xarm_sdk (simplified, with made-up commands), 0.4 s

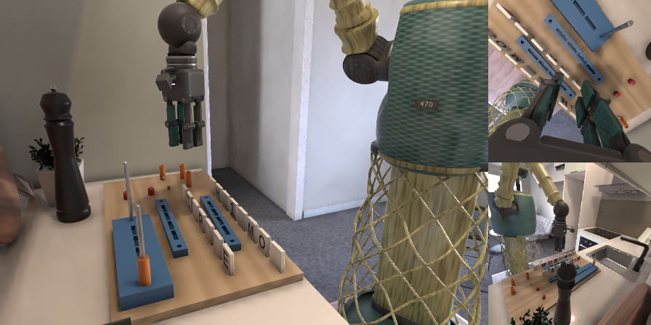R 748 -366 212, 1 1 -100, 3 -100 -1, 31. Base. Camera 1230 186 381, -74 -60 -30, -63 78 0
arm.set_servo_cartesian([748.1, -365.6, 212.0, -179.4, -0.6, 1.6])
arm.set_gripper_position(237)
base.move(0.0, 0.0, 0.0)

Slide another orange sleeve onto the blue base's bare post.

arm.set_servo_cartesian([680.5, -448.2, 155.6, -179.8, -0.3, 1.7])
base.move(0.1, 0.0, 0.0)
